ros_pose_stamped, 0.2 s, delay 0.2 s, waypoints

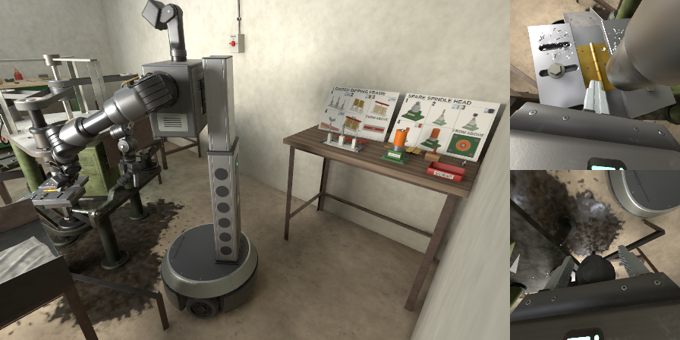R 418 -67 644, 8 12 -99, -86 51 -1, 81. L 712 66 666, 62 -17 -76, -26 -96 0, 0. Base. Camera -327 1132 1330, 5 -90 -44, -100 -6 0
right_pose: {position: {x: 0.4180, y: -0.0668, z: 0.6444}, orientation: {x: -0.496, y: 0.865, z: 0.032, w: 0.063}}
right_gripper: {position: 0.0815}
left_pose: {position: {x: 0.7124, y: 0.0658, z: 0.6657}, orientation: {x: 0.931, y: -0.125, z: 0.340, w: 0.047}}
left_gripper: {position: 0.0000}
base: {forward: 0.0000, left: 0.0000, turn_left: 0.000}

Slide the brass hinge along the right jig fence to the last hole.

right_pose: {position: {x: 0.4186, y: -0.0668, z: 0.6439}, orientation: {x: -0.497, y: 0.865, z: 0.036, w: 0.061}}
left_pose: {position: {x: 0.7187, y: 0.0686, z: 0.6625}, orientation: {x: 0.932, y: -0.122, z: 0.338, w: 0.043}}
base: {forward: 0.0003, left: 0.0000, turn_left: 0.000}
